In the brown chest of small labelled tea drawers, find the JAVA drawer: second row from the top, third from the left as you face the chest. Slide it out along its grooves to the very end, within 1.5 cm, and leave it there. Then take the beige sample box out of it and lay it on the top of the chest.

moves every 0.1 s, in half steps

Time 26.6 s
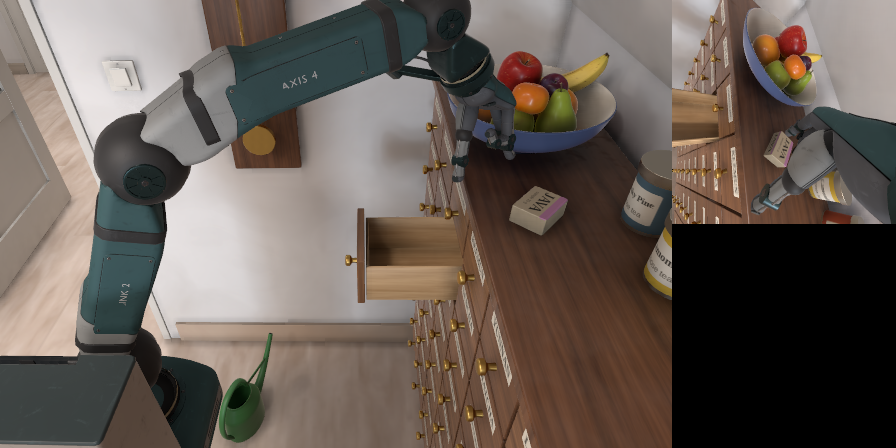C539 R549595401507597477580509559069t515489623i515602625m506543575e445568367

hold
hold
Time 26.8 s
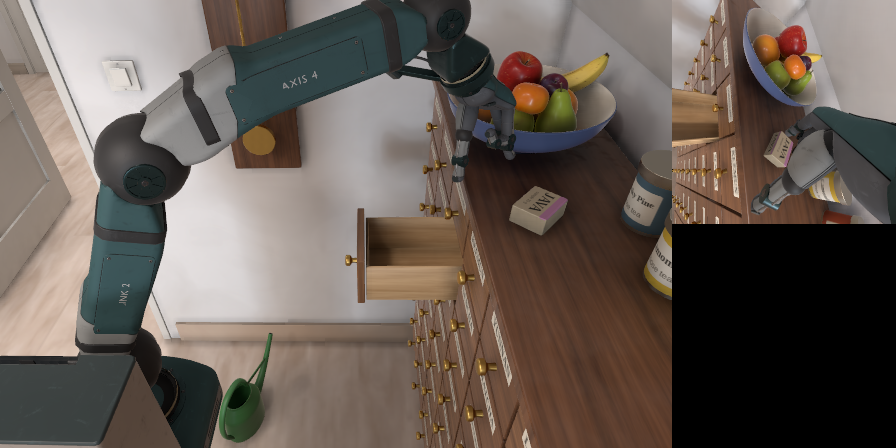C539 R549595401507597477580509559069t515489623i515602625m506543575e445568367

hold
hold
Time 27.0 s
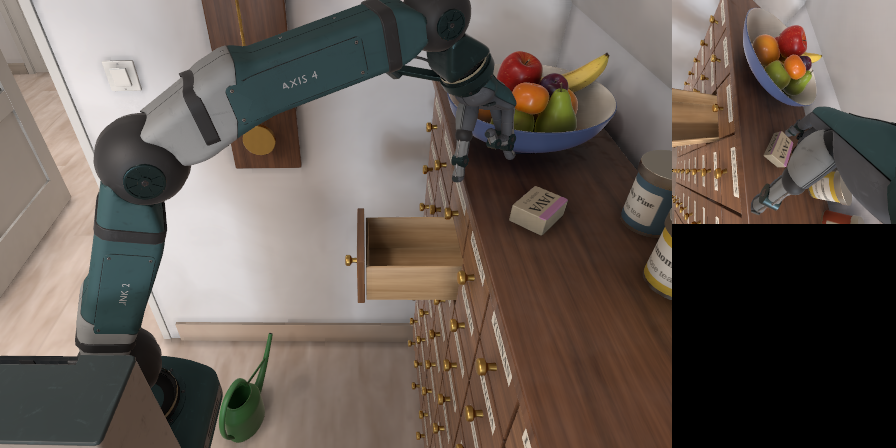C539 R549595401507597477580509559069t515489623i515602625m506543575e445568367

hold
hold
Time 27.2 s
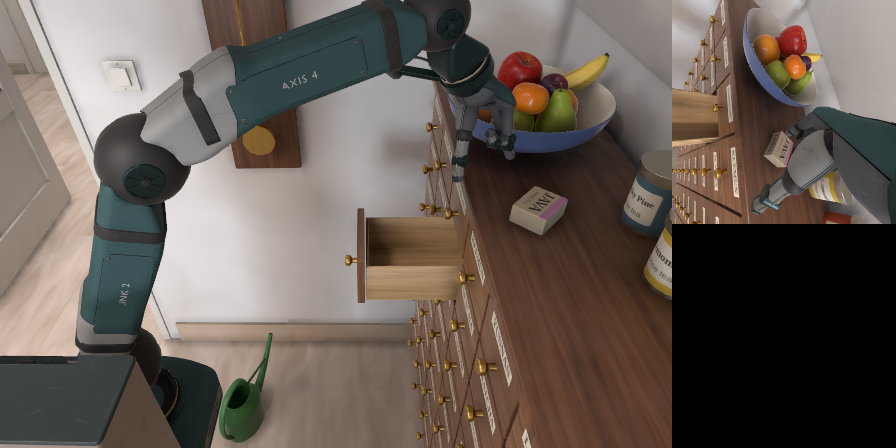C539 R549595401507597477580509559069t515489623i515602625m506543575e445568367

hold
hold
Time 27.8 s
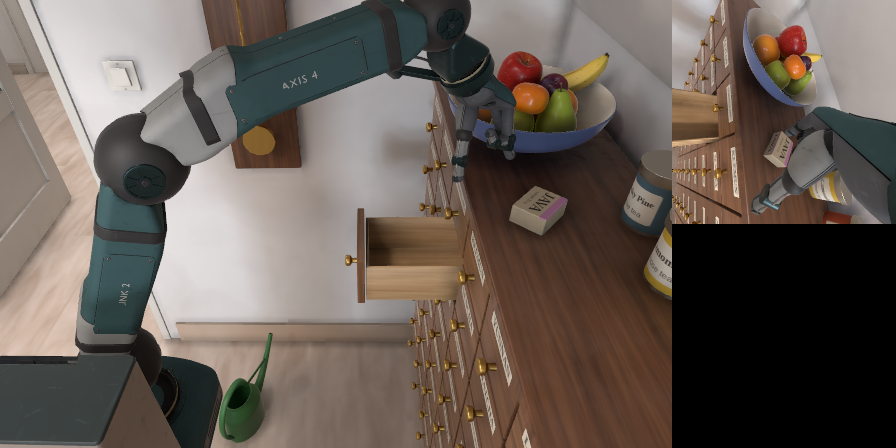C539 R549595401507597477580509559069t515489623i515602625m506543575e445568367

hold
hold
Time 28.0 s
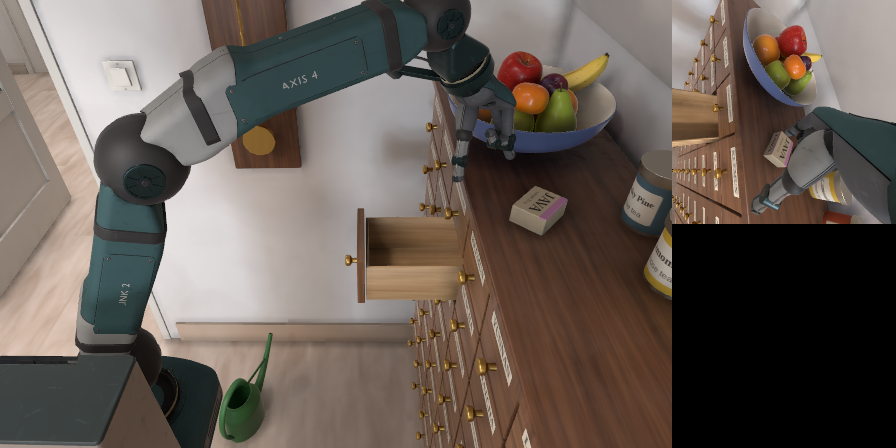C539 R549595401507597477580509559069t515489623i515602625m506543575e445568367

hold
hold
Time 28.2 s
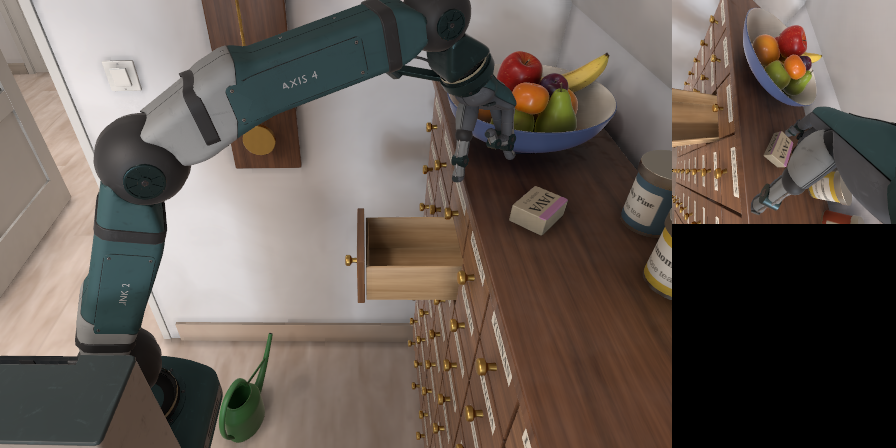C539 R549595401507597477580509559069t515489623i515602625m506543575e445568367

hold
hold
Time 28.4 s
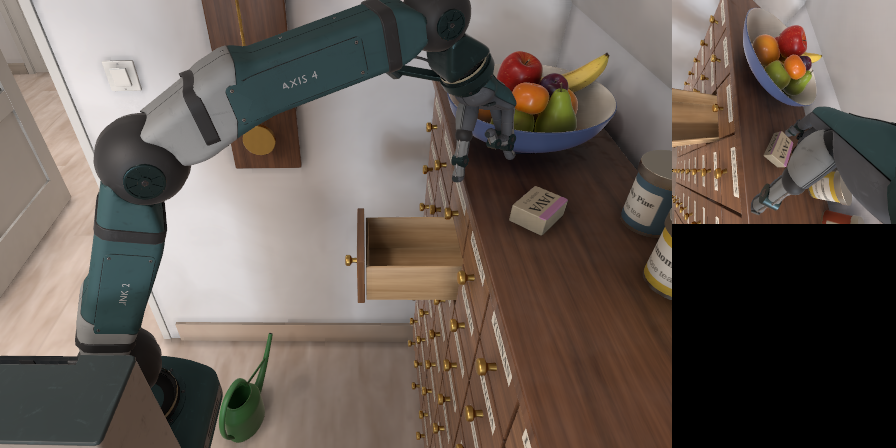C539 R549595401507597477580509559069t515489623i515602625m506543575e445568367

hold
hold
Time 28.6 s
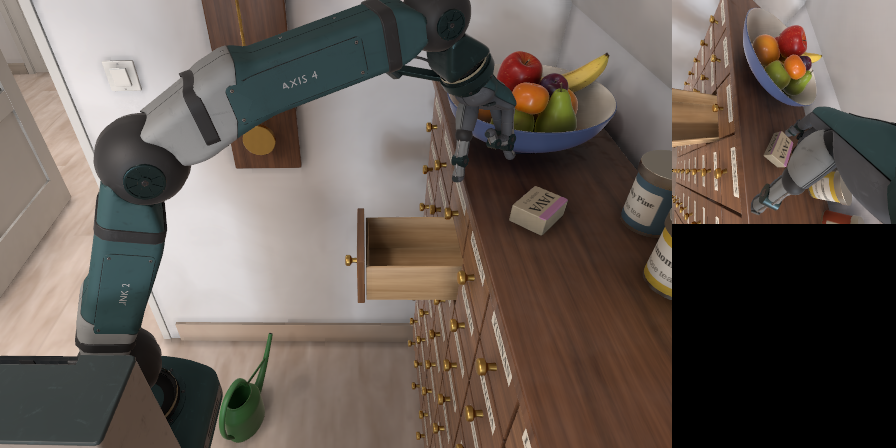C539 R549595401507597477580509559069t515489623i515602625m506543575e445568367

hold
hold
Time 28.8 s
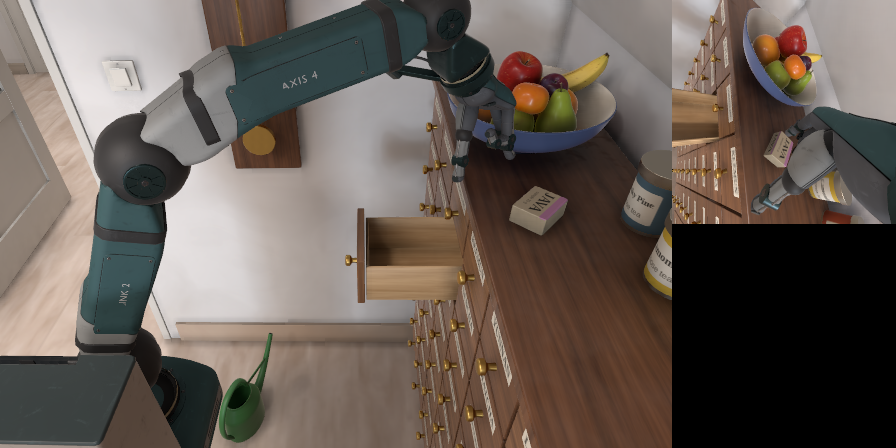C539 R549595401507597477580509559069t515489623i515602625m506543575e445568367

hold
hold
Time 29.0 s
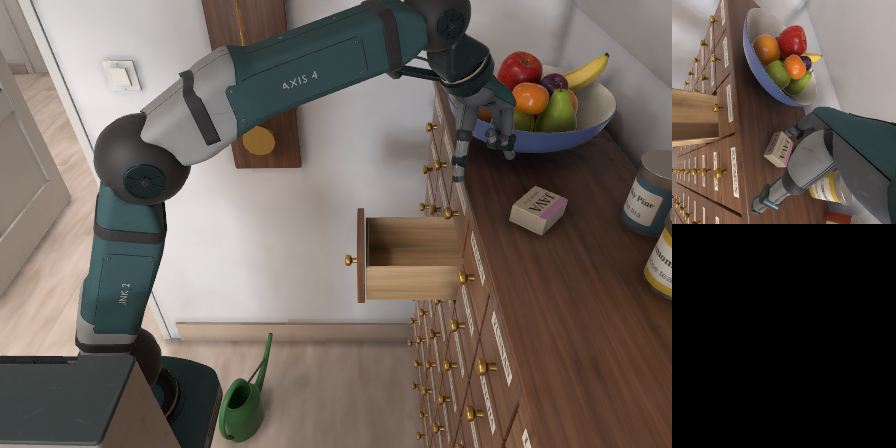C539 R549595401507597477580509559069t515489623i515602625m506543575e445568367

hold
hold
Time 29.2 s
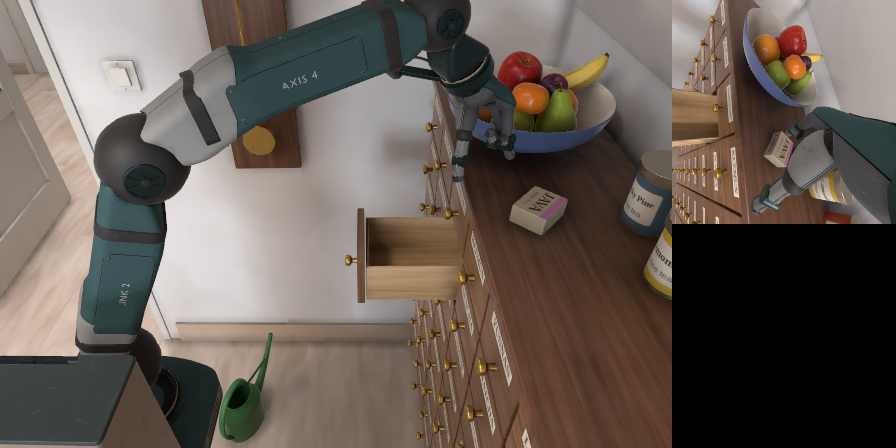C539 R549595401507597477580509559069t515489623i515602625m506543575e445568367

hold
hold
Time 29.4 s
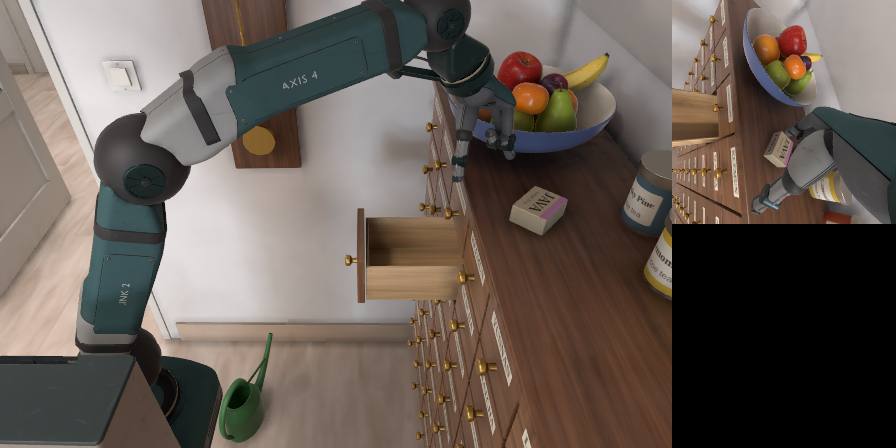C539 R549595401507597477580509559069t515489623i515602625m506543575e445568367

hold
hold
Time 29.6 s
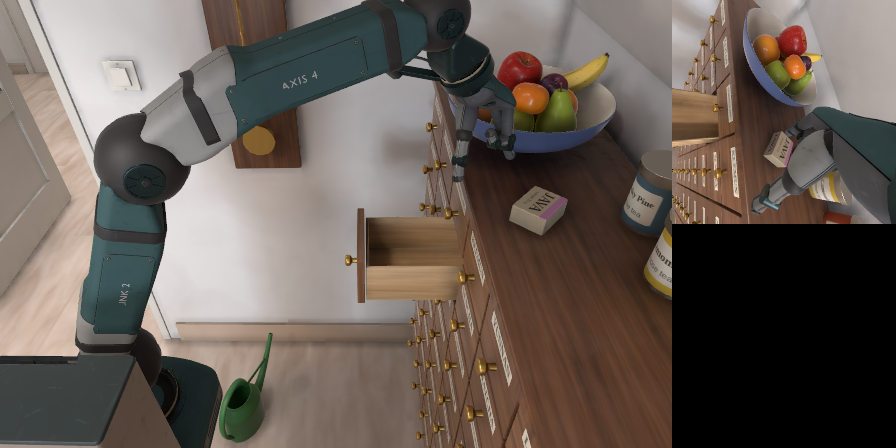C539 R549595401507597477580509559069t515489623i515602625m506543575e445568367

hold
hold
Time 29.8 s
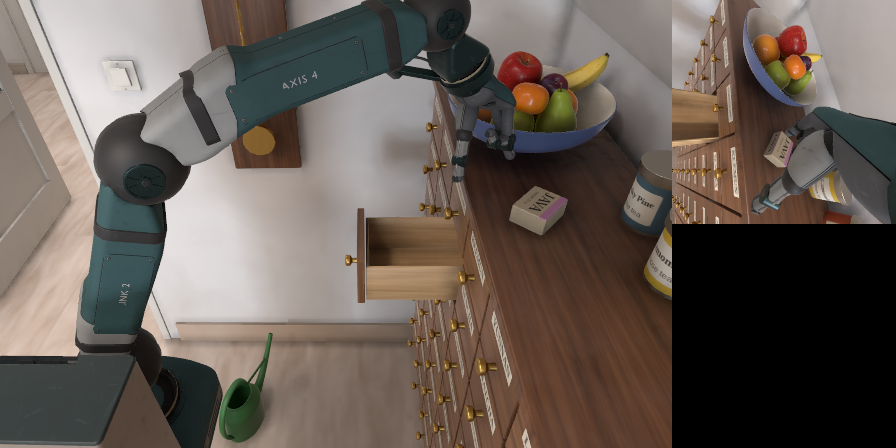C539 R549595401507597477580509559069t515489623i515602625m506543575e445568367

hold
hold
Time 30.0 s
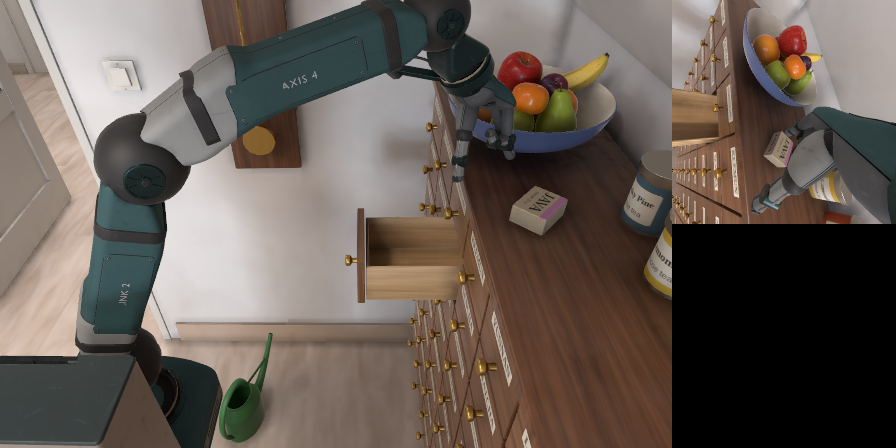C539 R549595401507597477580509559069t515489623i515602625m506543575e445568367

hold
hold
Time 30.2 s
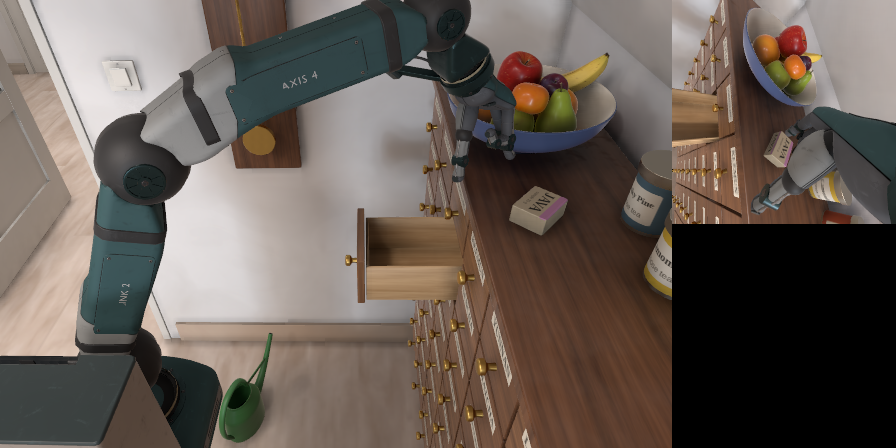C539 R549595401507597477580509559069t515489623i515602625m506543575e445568367

hold
hold
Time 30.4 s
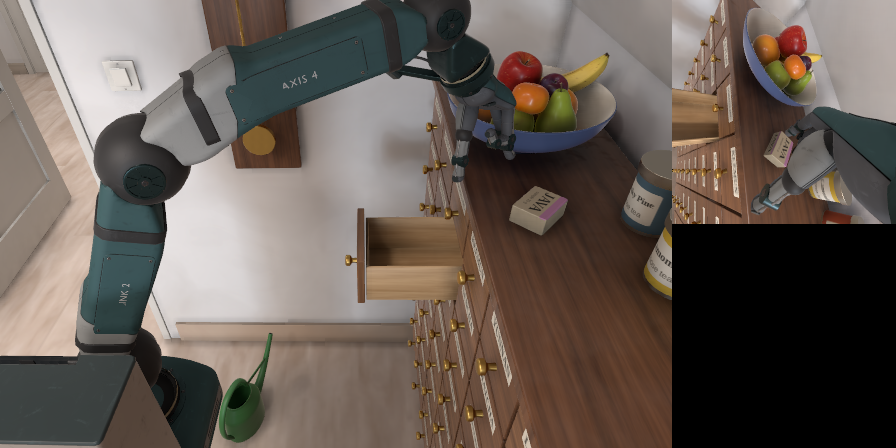C539 R549595401507597477580509559069t515489623i515602625m506543575e445568367

hold
hold
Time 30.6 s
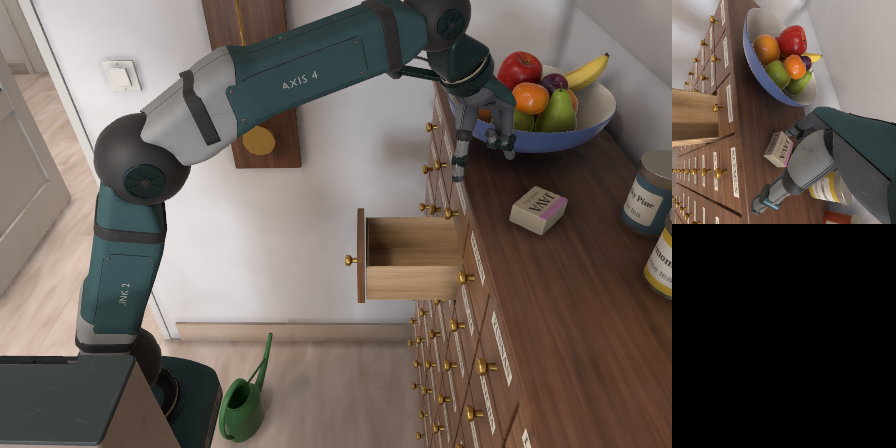C539 R549595401507597477580509559069t515489623i515602625m506543575e445568367

hold
hold
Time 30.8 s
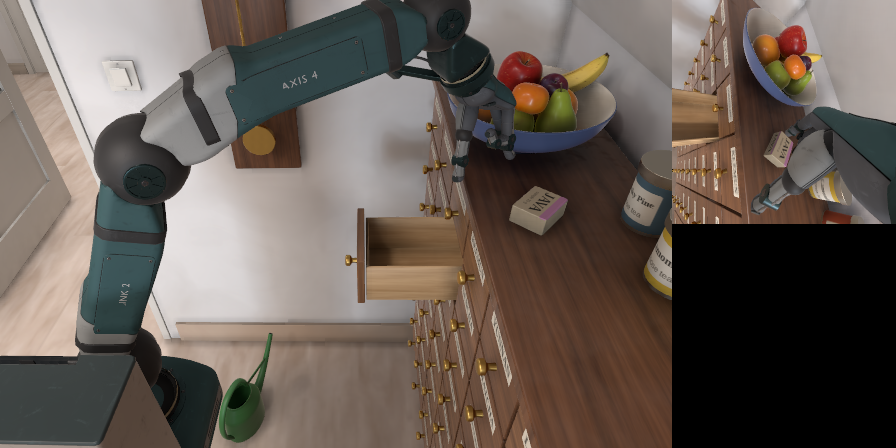C539 R549595401507597477580509559069t515489623i515602625m506543575e445568367

hold
hold
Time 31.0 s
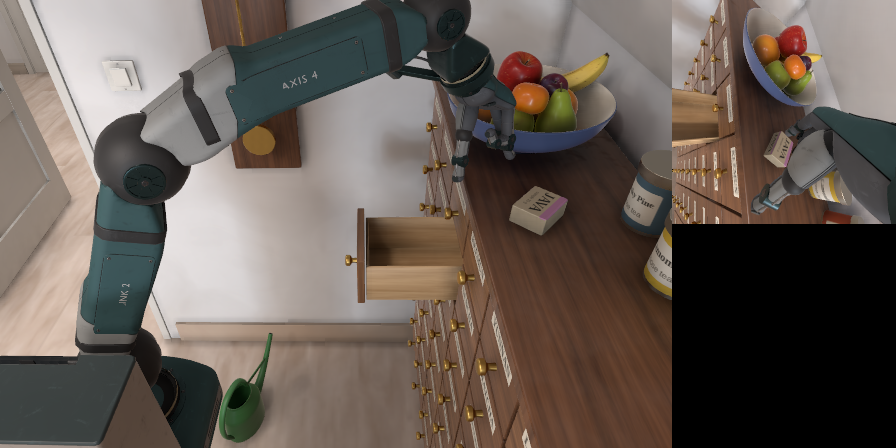C539 R549595401507597477580509559069t515489623i515602625m506543575e445568367

hold
hold
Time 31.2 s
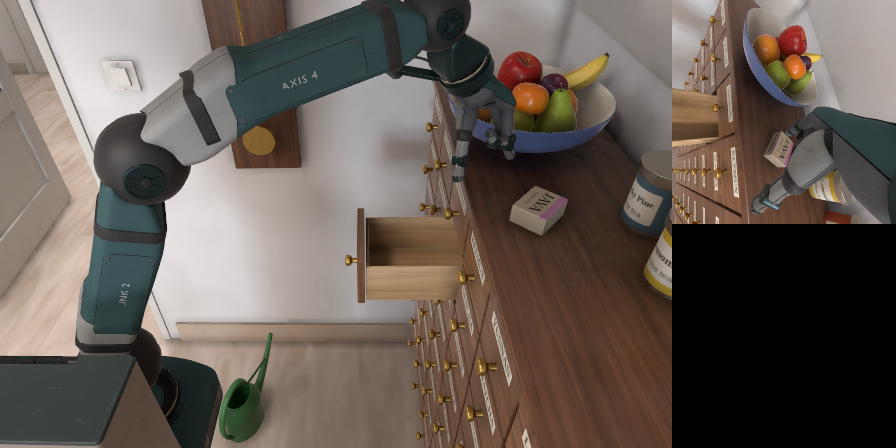C539 R549595401507597477580509559069t515489623i515602625m506543575e445568367

hold
hold
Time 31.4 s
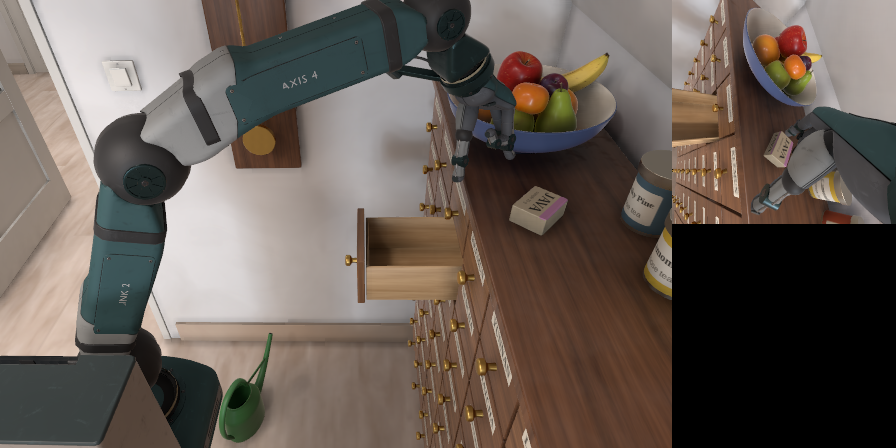C539 R549595401507597477580509559069t515489623i515602625m506543575e445568367

hold
hold
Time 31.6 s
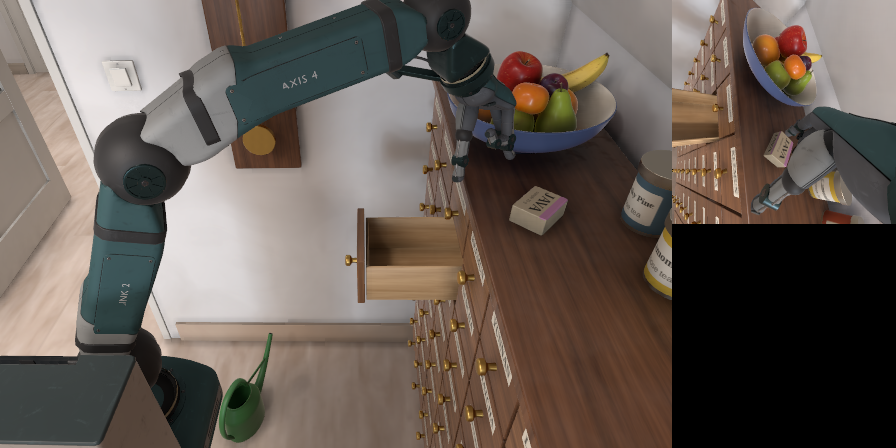C539 R549595401507597477580509559069t515489623i515602625m506543575e445568367

hold
hold
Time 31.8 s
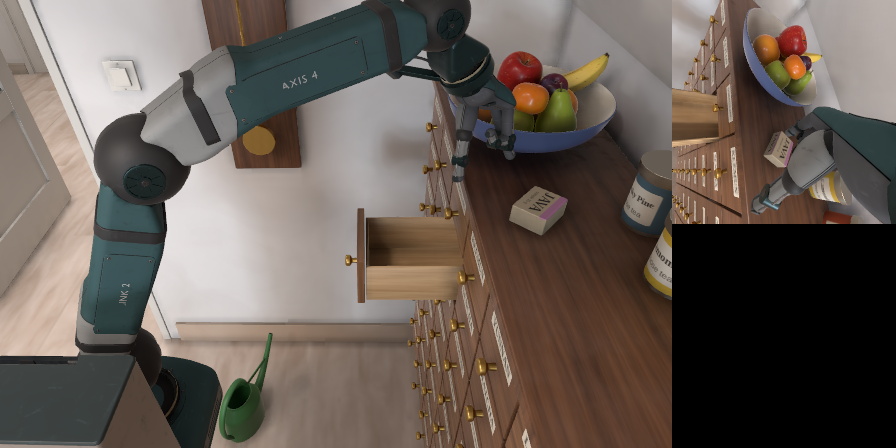C539 R549595401507597477580509559069t515489623i515602625m506543575e445568367

hold
hold
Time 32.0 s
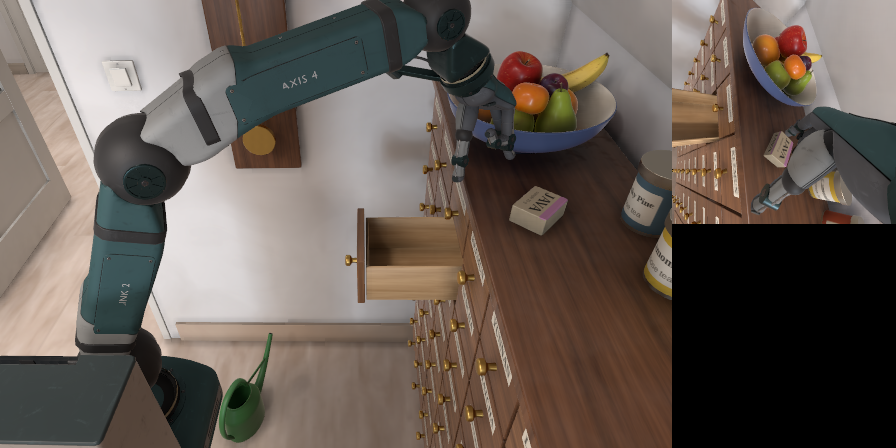C539 R549595401507597477580509559069t515489623i515602625m506543575e445568367

hold
hold
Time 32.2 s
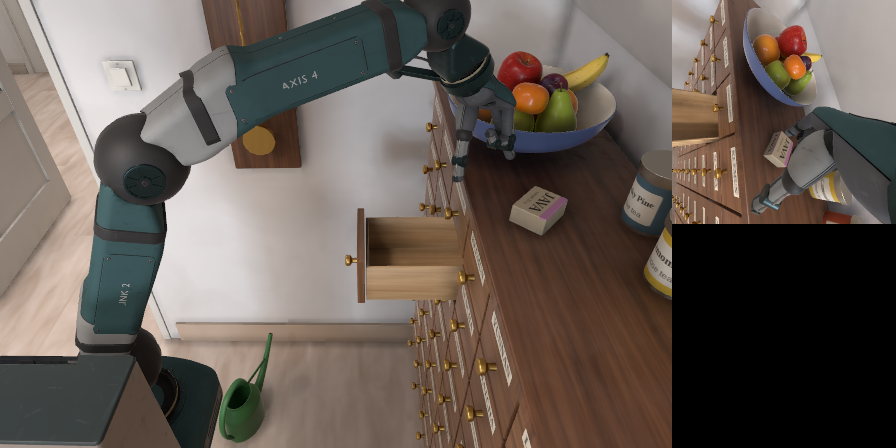C539 R549595401507597477580509559069t515489623i515602625m506543575e445568367

hold
hold
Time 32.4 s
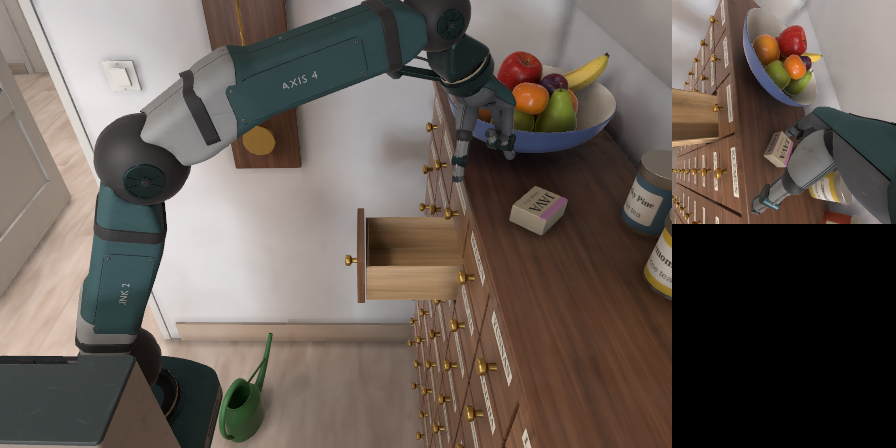C539 R549595401507597477580509559069t515489623i515602625m506543575e445568367

done
